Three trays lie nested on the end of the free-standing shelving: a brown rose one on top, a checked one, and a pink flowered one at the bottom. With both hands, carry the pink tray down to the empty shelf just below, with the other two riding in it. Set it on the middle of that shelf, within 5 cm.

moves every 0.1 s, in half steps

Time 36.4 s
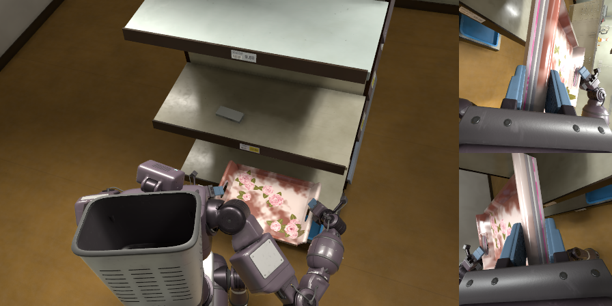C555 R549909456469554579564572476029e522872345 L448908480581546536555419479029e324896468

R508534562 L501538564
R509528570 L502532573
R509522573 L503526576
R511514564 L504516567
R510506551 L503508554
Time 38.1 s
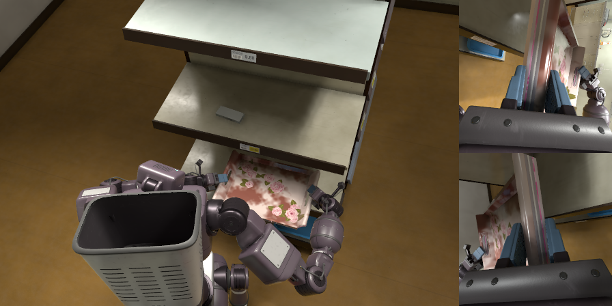C555 R552924481469554578565572475029e533882367 L451923505581546535555419479029e327893479

R502546497499502502500e509508504 L496552499497498500500e494560523
R501544496e504512505 L497548498e495560521
R501536496500500503500e503514507 L497540498e496558519
R501530498e501514506 L496532499e496556519
R501526498e499514504 L496528502e496556519
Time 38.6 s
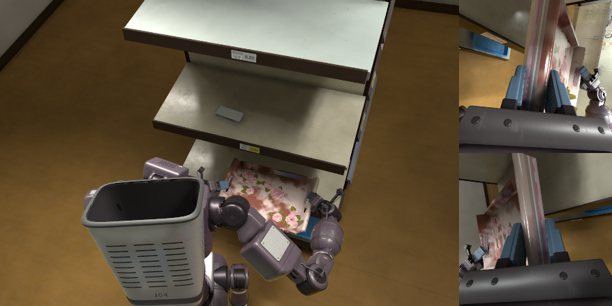C555 R552939481469556577564572474029e534886369 L451939504581547535555419481029e327909484

R501524498e498514506 L496526502e496558519
R501526498502502501500e498516506 L496528502e497560518
R502526501e498516506 L498526503e497560518
R500514503504500501500e498514506 L497514505503500500500e497554522
R500500503506500502500e500504503 L497498505506500499500e498536520
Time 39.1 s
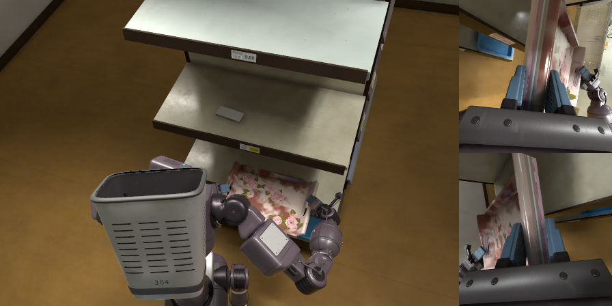C555 R552948481469555577564572474029e534891371 L451947505581547535556419481029e326925489

R502488501 L498488503
hold
hold
hold
hold
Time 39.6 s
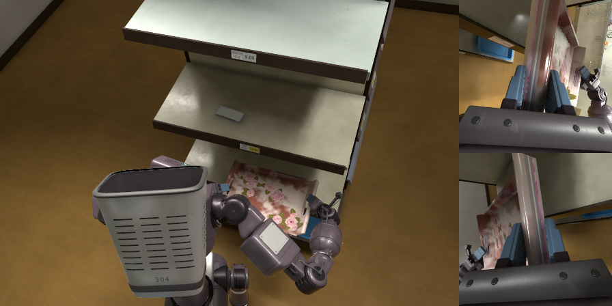C555 R552948482469553579564573476029e534891371 L451947506581547536556420479029e327926491

hold
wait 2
R499496502 L495500504
R499500512 L495502511
R497506525 L494510525
R498512538 L493516537500498500500
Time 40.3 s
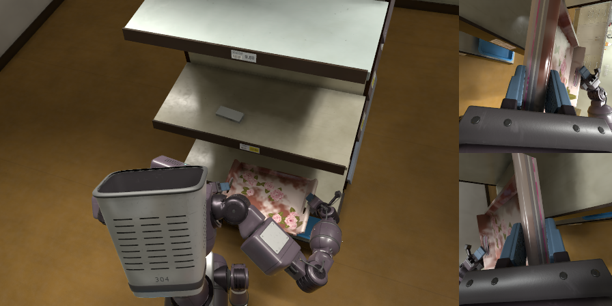C555 R551949485469553579564573476029e535892374 L450948509581546536556420479029e326926491

R495520555 L492522553
R493526569 L492528566500498500500
R490530579 L492534577
R489532585 L491536582500498500500
R489532588500500503500 L491536585
